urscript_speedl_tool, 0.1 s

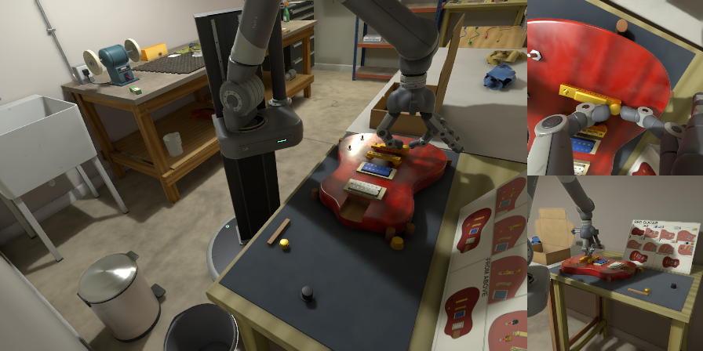R 355 457 722, 4 100 -6, 96 -6 -29, 14, tips 0 -19 159, 30 124 158, 0 18 160, -30 122 160. Base. Camera 1386, -7 58 81, 99 11 0

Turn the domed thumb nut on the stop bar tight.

speedl(in_tool([0.006, -0.002, 0.006, 0.02, 0.06, 1.62]), a=5)
rq_move(255)
set_thumb([0.000, 0.058, -0.038])
set_index([0.000, -0.037, 0.035])
set_middle([0.000, -0.097, -0.064])
set_ring([0.000, -0.032, 0.032])
set_base([0.000, 0.000, 0.00])
